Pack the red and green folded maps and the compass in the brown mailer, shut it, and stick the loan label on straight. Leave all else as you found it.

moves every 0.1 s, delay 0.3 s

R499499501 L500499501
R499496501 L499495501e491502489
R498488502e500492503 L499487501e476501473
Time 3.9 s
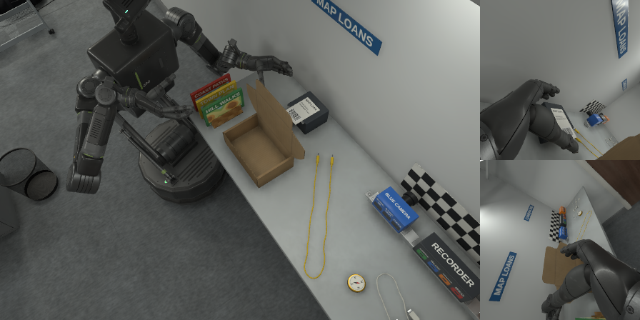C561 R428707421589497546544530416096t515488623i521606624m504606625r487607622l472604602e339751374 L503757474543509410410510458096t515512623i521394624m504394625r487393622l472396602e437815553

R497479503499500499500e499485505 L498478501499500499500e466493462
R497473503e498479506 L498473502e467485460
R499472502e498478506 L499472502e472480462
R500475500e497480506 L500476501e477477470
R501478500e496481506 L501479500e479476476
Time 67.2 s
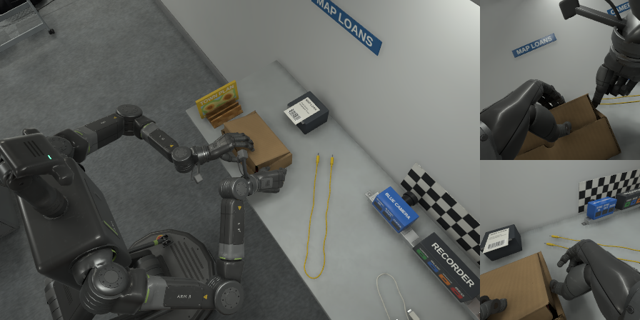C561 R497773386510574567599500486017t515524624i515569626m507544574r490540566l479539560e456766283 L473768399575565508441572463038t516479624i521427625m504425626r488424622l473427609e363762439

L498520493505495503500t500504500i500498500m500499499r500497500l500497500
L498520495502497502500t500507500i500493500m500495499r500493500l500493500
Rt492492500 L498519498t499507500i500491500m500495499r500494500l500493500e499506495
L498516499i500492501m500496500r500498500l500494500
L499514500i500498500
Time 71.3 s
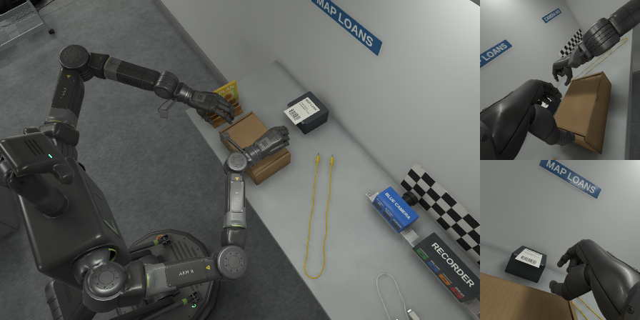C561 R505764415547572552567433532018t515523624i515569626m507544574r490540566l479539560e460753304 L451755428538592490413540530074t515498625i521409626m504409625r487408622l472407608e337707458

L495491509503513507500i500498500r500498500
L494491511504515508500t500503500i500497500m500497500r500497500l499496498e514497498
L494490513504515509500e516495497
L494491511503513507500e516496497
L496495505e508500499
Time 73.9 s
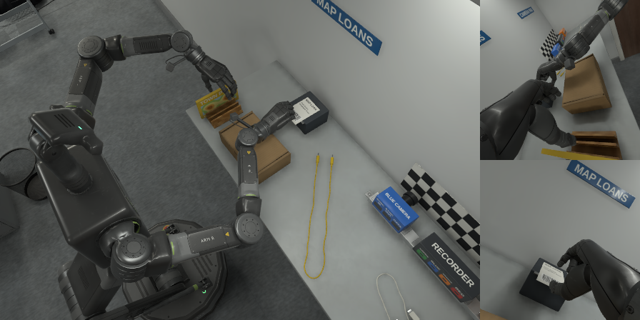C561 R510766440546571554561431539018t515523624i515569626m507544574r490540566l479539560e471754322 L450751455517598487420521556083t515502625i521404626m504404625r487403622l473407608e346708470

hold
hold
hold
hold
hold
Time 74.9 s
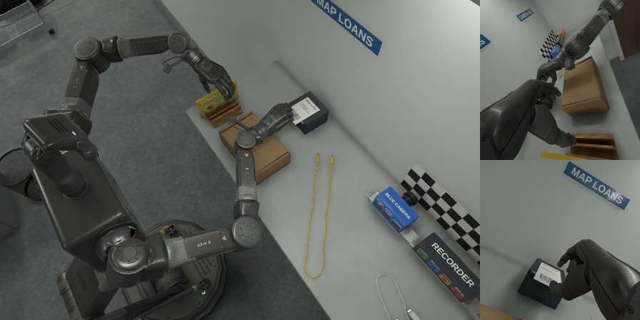C561 R510768439546570554561431539018t515523624i515569626m507544574r490540566l479539560e469756324 L450750454517598488420521556083t515502625i521404626m504404625r487403622l473407608e347709469

R511509505
R511504505
R510501504t500502500i500497500
R506499502t500504500i500494500
R501496500t500504500
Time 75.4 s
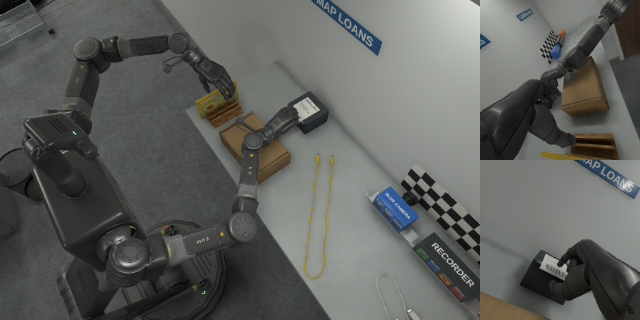C561 R516776442547570554561431538018t515523624i515569626m507544574r490540566l479539560e466757329 L450750454517598488420521556083t515502625i521404626m504404625r487403622l473407608e347709469

R498495498t500504500i500494500
R498495497t500504500i501494500
R498495497t500504500i501494500
R497495498t500504500i501494500e503496499
R498496497t500504500i501494500
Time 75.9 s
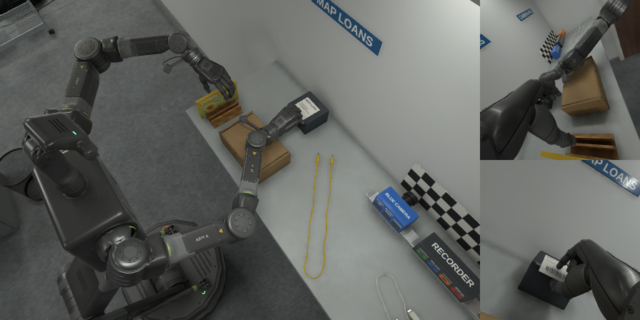C561 R518775443547570554561431538010t515528624i515563626m507544574r490540566l479539560e466756330 L450750454517598488420521556083t515502625i521404626m504404625r487403622l473407608e347709469

R498496497t499504500i500494500
R498496497t499504500i500494499
R498497498t500505500i500496499
R498498498t500505500
R498499498t500501500
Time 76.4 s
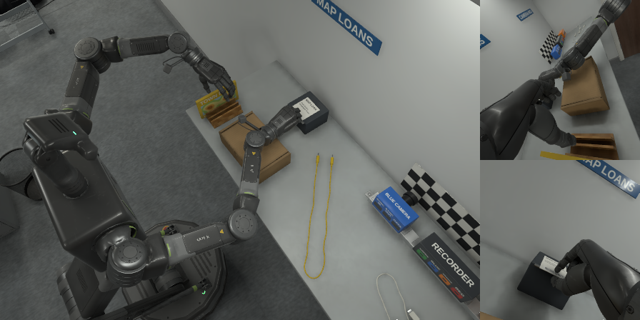C561 R517774443547570554561431538000t515534624i516554626m507544574r490540566l479539560e468755329 L450750454517598488420521556083t515502625i521404626m504404625r487403622l473407608e347709469

Rt501504499i501493498m500500499r500500499l500500499
Rt501507497i502488496m500500497r500500497l500500497
Rt501510496i502486495l501500497
Rm500500497r500500497
Rt501510497i502486495m500500497r500500497l501501498
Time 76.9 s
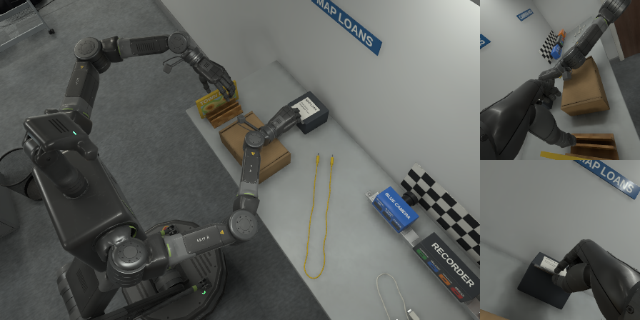C561 R517774442547570554561431538000t515537624i516552626m507544573r490540565l479539559e468756328 L450750454517598488420521556083t515502625i521404626m504404625r487403622l473407608e347709469

Ri502487495m500500497l500500498
Rm500500497r500500497l500500498
R498495498500500500500m500500497r500500497l500500498
R497487497501500498500
R495479497502500497500m500500497r500501498l500501498
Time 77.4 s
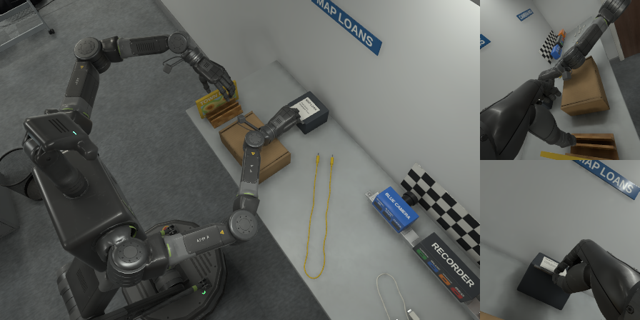C561 R517773442547570554561430538000t515538624i517550625m507544568r490540561l479540555e468755328 L450750454517598488420521556083t515502625i521404626m504404625r487403622l473407608e347709469

R494474496502500496500
R494472495502500496500
R492469494503500496500i501492497m500501498r499501499l500501498e506493493
R488468491504500495500e507493491
R484468489504499494500
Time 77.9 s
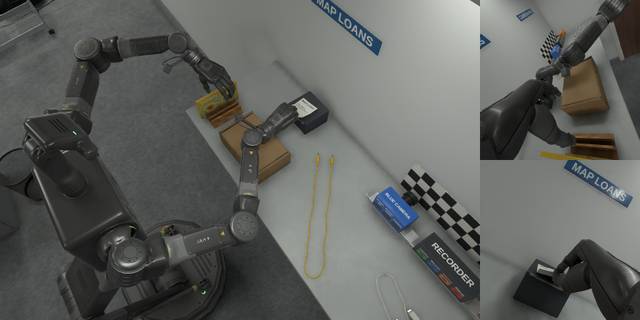C561 R515765442550567555558427536000t515538624i517548624m507544564r491541558l479541553e469754326 L449750454517598488420521556083t515502625i521404626m504404625r487403622l473407608e347709469

R478474485503499494500t502511496r500501499
R471480480503498494500
R465488476504498494500e501511477
R461495472504498494500e499514475
R458501471504498493500e496518475
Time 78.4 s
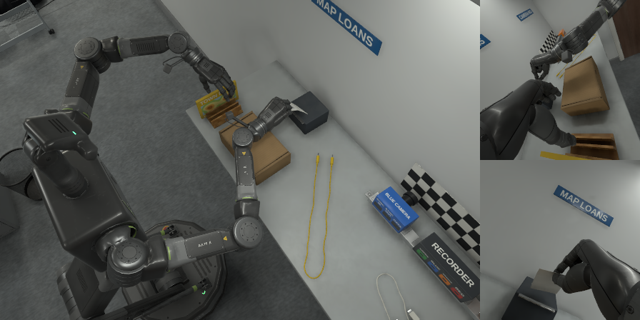C561 R507750436555558560550420532000t515538624i517548624m507545563r490542556l478542551e472754319 L450750454517598488420521556083t515502625i521404626m504404625r487403622l473407608e347709469

R457505470505499493500e493520476
R457507470505499493500e490521478
R456509470505499493500e488521479
R466508476504500494500e490516485
R483504488e495508493
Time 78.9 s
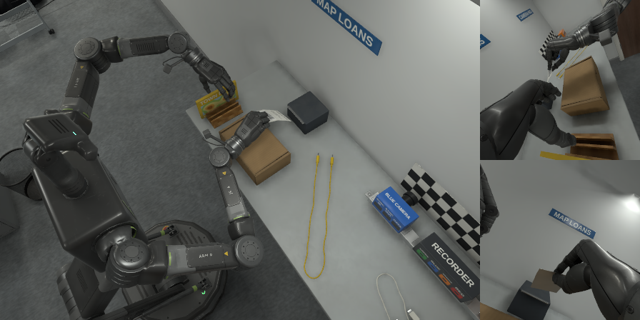C561 R487749421559546566539412526000t515538624i517548624m507545563r490542556l478542551e470763306 L450750454517598488420521556083t515502625i521404626m504404625r487403622l473407608e347709469

hold
hold
R499499499
Lt501500500
Lt517492501i500492498m500496500
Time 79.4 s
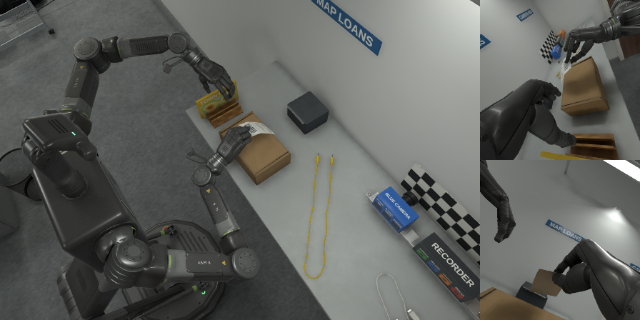C561 R476751414562540568534409523000t515538624i517548624m507545563r490542556l478542551e468767302 L450750454517598488420521556083t515502625i521404626m504404625r487403622l473407608e347709469

Lt546465495i502477491m500486499r499491499l499496498
Lt557437478i504465483m500465494r498480495l495487494
Lt538419459i505463476m501456485r496462484l491479487
Lt499425455i504475480m501464482r497468484l489476483
R500499499 Lr497475482l491481483
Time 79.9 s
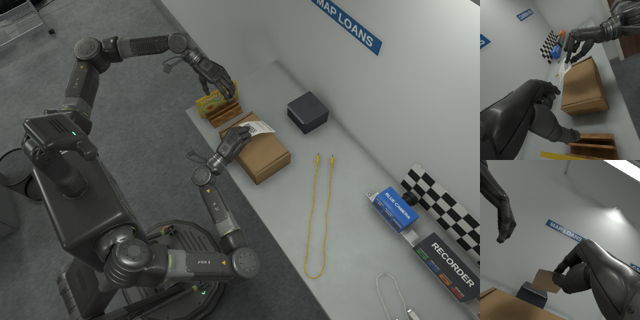C561 R476751414562540568534409523000t515538624i517548624m507545563r490542556l478542551e468767302 L450750454517598488420521556077t547485625i522389621m504395625r487398621l473406607e347709469

Rt502510496 Lt481477486m500490491
Rt502511496i501493497r500501499 Li500498498m500493494r499493493
R499500498501500500500t502510496i501494497 L500500498t495497499m500495495l499497496
R497508496505501503500t502511496i501493497 L501507496t498499499l499497496
R495517495509503506500 L503516493
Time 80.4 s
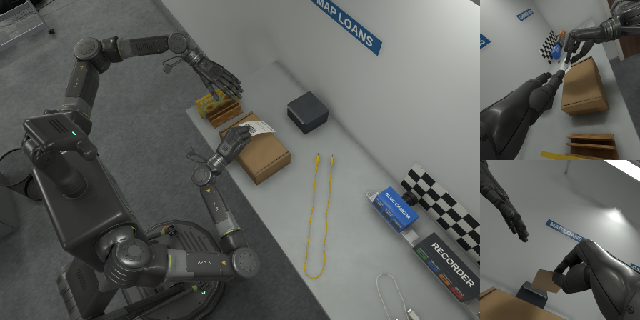C561 R476751414562540568534409523000t515537624i517548624m507545563r490542556l478542551e468767302 L450750454517598488420521556029t559398575i527357598m505350605r483358600l461380589e347709469

R495522495510504507500 L504521491i500500499
R495520496509503506500 L504521491m500501500
R495518495504502505500 L504520492i500500499l500498497
R495516495500501505500e495505497 L504520491m500496495
R494515496497500505500e498502497 L504520491i500500501
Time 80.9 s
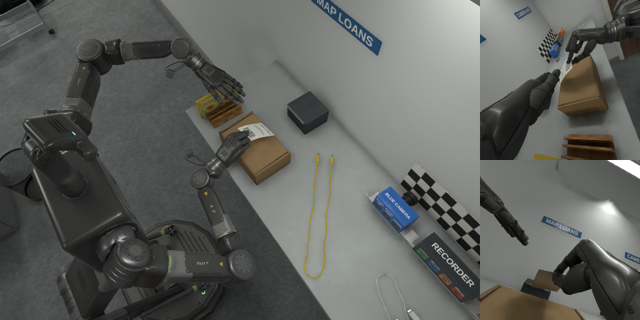C561 R474758413561537570542410511000t515537624i517547624m507545563r490543556l478542551e461775302 L451757452517598488420521556028t556396574i527357597m505350606r482356598l460378587e348712469

R495516496496500506500t503512497i501494498 L504521492
R495516496496500506500 L504521492e508506499
R496514496497500505500 L504519493500500500500m500501500
R497509497498500503500 L503511495i500499499
L501504497m500497496
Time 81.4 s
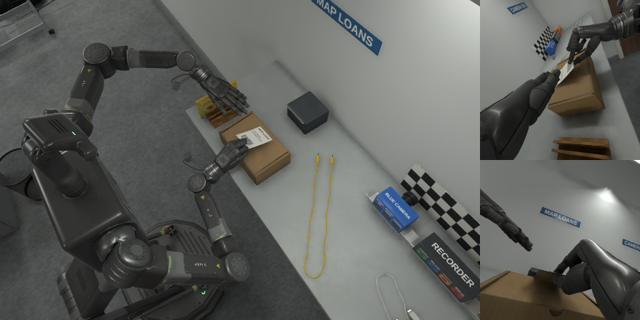C561 R472767411558544568550414512000t515537624i517548624m507545563r490543556l478542551e459777301 L453769448517598488420521556028t556396574i527356597m505349606r482356598l460378587e351716469

Rt502511496i501491496
Li500499499
L499498499
R500499498
hold
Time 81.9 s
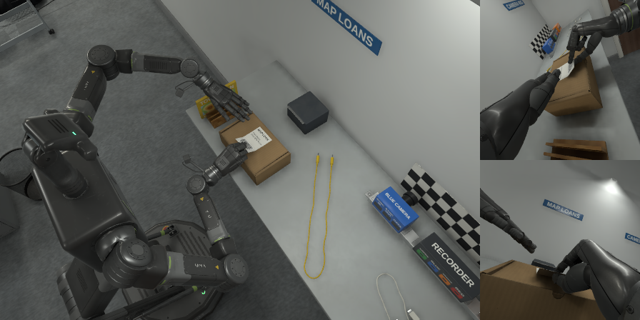C561 R471771410557548567553417514000t515539624i517549625m507545563r490543556l478542551e458778300 L454773447517598488420521556028t556396574i527355596m505351607r482356598l460378587e353717469

L500497499
hold
hold
hold
L508504487502500502500
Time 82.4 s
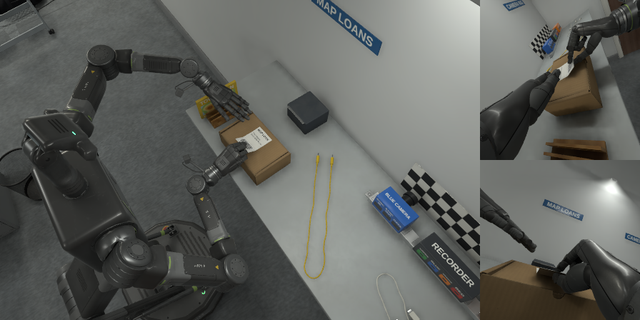C561 R471771410557548567553417514000t515539624i517550625m507545563r490543556l478542551e458778300 L454773447517598488420521556029t556396574i527355595m505350606r482356598l460378587e353717469

L517510476504500504500
L521513471504501505500
L517513475503500504500e528495491
L509514484502500503500
L503514494
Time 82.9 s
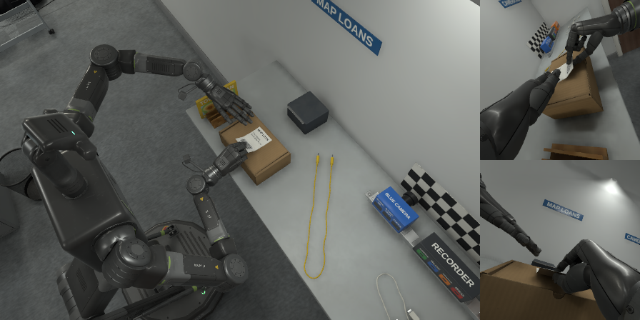C561 R471771410557548567553417514000t515539624i517550625m507545563r490543556l478542551e458778300 L459776441513599491420516557029t556396574i527355595m505350606r482356598l460378587e361716467

L500515499
L499514499m500497496
L499511499m499499497
Rt502507498i501492497 Lm499500499
Rt501502499i501497499 L502506495501500502500m498501500
